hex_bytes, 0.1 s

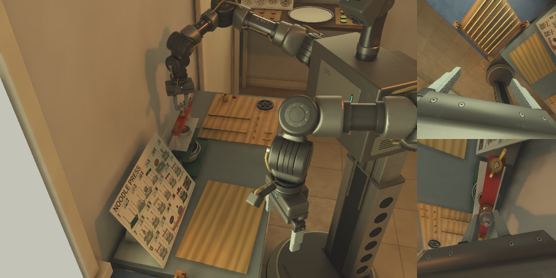R -145 881 1360, -1 100 2, -97 -1 -23, 31. L 142 697 570, 0 100 0, -31 0 95, 110. Base. Camera 1168, -2 61 79, 100 4 0

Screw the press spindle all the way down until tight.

8047F28047F97F6A87FED800800800800800800000800800800
